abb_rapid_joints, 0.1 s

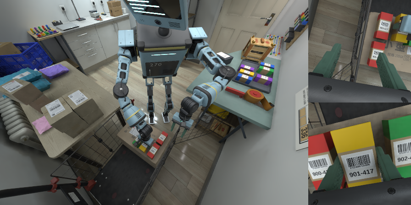R joints 93 15 -108 50 76 -56 86, 597 -184 609, 11 -9 -99, -63 -77 0, 51. L joints 107 21 -92 82 -109 62 -155, 615 33 842, 31 -26 -92, -64 -77 0, 61. Torso joints 398. Base. Camera 891 -127 1490, -63 5 -77, 9 100 -2
T_ROB_R: MoveAbsJ [93.3,14.7,-108.5,50.5,76.2,-55.8,85.6], vmax, fine, tool0;
T_ROB_R: g_MoveTo 50.9;
T_ROB_L: MoveAbsJ [107.3,20.7,-91.6,82.1,-108.5,61.8,-154.9], vmax, fine, tool0;
T_ROB_L: g_MoveTo 61.0;
Set_torso [398.0];
Set_base [0.0,0.0,0.0];

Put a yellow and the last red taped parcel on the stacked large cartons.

T_ROB_R: MoveAbsJ [90.9,12.6,-107.8,45.4,76.3,-54.2,83.2], vmax, fine, tool0;
T_ROB_R: g_MoveTo 47.0;
Set_base [-0.1,0.2,0.0];
